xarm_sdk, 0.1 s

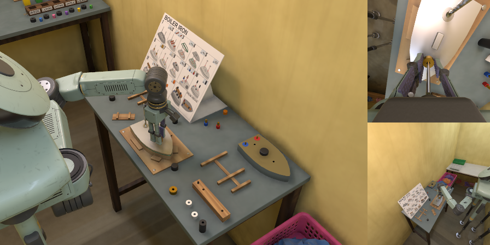R 603 153 65, 0 1 -100, 93 37 0, 25. Base. Camera 122 -726 1023, 41 62 -67, 83 -55 0
arm.set_servo_cartesian([603.4, 152.7, 64.8, 179.8, -0.3, 111.5])
arm.set_gripper_position(175)
base.move(0.0, 0.0, 0.0)

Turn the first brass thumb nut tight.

arm.set_servo_cartesian([602.4, 153.3, 64.8, 180.2, -0.6, 81.2])
arm.set_gripper_position(156)
base.move(0.0, 0.2, 0.0)
